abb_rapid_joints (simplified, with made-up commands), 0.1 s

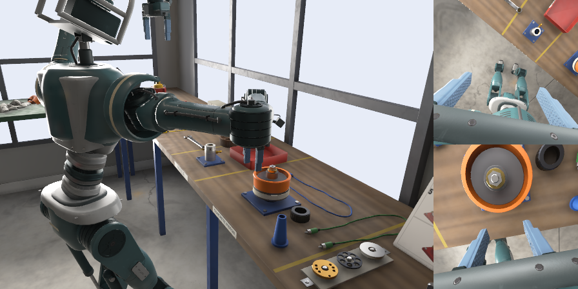R joints 117 86 -118 122 -89 88 -121, 345 -378 156, 0 0 -100, -40 -92 0, 58. L joints 158 16 -129 71 -28 105 -140, 397 124 530, 0 0 -100, 0 -100 0, 110. Torso joints 441. Base. Camera -443 -896 568, 71 61 -35, 65 -76 0
T_ROB_R: MoveAbsJ [117.0,86.0,-118.3,122.0,-89.0,87.7,-120.9], v10, fine, tool0;
T_ROB_R: g_MoveTo 58.1;
T_ROB_L: MoveAbsJ [158.4,16.1,-128.7,71.0,-27.7,105.2,-140.0], v10, fine, tool0;
T_ROB_L: g_MoveTo 110.0;
Set_torso [440.8];
Set_base [0.0,0.0,0.0];

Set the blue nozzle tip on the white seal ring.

T_ROB_R: MoveAbsJ [117.6,95.9,-115.3,121.4,-91.3,93.5,-125.9], v400, fine, tool0;
Set_base [0.0,-0.2,0.0];
